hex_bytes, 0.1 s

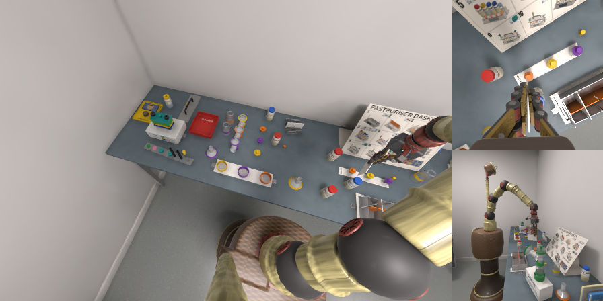R 684 702 321, 1 100 7, 71 4 -70, 2. Base. Camera 896, 0 88 47, 100 0 0

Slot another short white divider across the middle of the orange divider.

7A79277E3812814751FFF800800800
